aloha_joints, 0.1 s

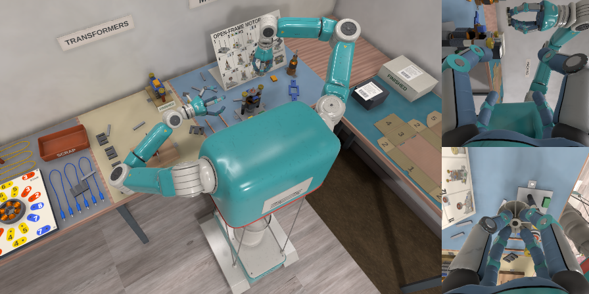R joints 103 69 -82 107 -70 88 93, 441 -246 199, -1 1 -100, -82 57 1, 19, tips 0 -15 128, 17 0 127, 0 18 122, -17 0 127. L joints 40 46 -40 126 -77 25 8, 371 4 204, 8 -100 -1, 70 5 71, 76, tips 0 44 123, 45 0 123, 0 -45 123, -45 0 123. Torso joints 367. Base. Camera -368 390 1128, 47 -26 -84, -46 -89 1
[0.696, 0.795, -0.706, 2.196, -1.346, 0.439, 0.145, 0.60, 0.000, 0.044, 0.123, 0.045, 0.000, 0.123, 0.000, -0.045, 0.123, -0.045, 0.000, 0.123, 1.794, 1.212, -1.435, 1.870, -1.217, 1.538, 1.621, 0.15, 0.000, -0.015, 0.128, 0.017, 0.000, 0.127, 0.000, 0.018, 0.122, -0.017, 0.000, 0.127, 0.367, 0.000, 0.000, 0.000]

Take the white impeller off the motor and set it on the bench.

[0.695, 0.794, -0.706, 2.194, -1.344, 0.440, 0.142, 0.60, 0.000, 0.045, 0.123, 0.045, 0.000, 0.123, 0.000, -0.045, 0.123, -0.045, 0.000, 0.123, 1.730, 1.244, -1.452, 1.757, -1.269, 1.526, 1.374, 0.03, 0.000, 0.017, 0.107, -0.021, 0.000, 0.101, 0.000, -0.004, 0.108, 0.022, 0.000, 0.100, 0.367, 0.000, 0.000, 0.001]
